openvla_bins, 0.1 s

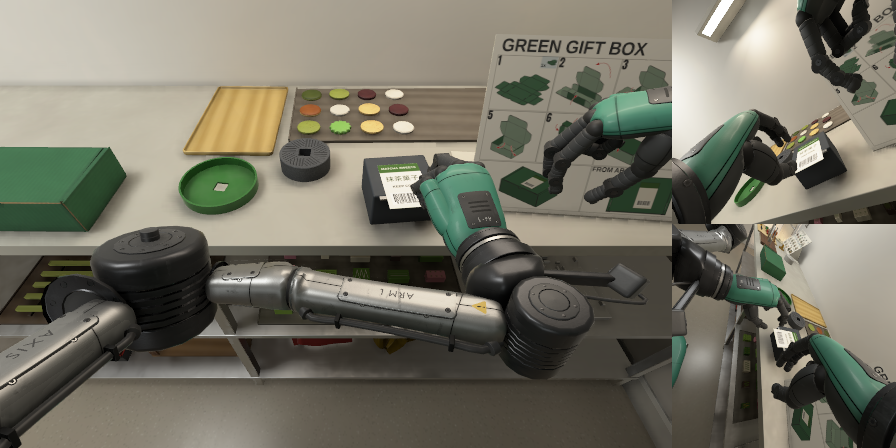R 291 -45 389, -8 63 77, -88 -41 24, 26, tips 15 27 124, 24 67 126, 7 68 125, -10 40 66, -22 39 59. L 142 -34 434, -8 -4 100, 10 99 5, 30, tips 15 -25 125, 23 -69 126, 6 -70 125, -10 -40 66, -21 -39 60. Base. Head 0 41. Camera 1303, 0 -67 -74

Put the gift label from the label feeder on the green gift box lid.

128 128 128 128 128 128 68 128 128 128 128 128 128 128 128 128 128 128 128 128 128 128 127 133 134 146 126 129 79 128 128 128 128 128 128 128 128 128 128 128 128 128 128 128 128 128 128 128 128
